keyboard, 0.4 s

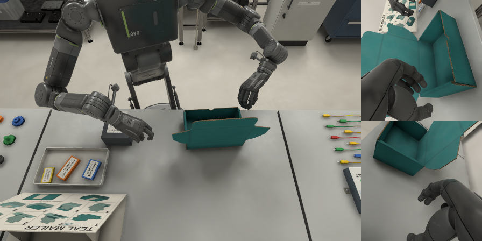R -177 764 392, 0 100 0, 98 0 -20, 62, tips 15 8 124, 24 85 125, 6 86 125, -10 40 66, -22 39 60. L 276 751 530, 9 87 -48, 91 12 40, 30, tips 15 -24 124, 21 -69 125, 4 -69 126, -12 -69 122, -28 -71 109. Base. Camera 1740, -1 86 51, 100 2 0

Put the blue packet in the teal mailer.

R> a101 f11 s55 e1 x3 thumb 0 -3 0 L> x1
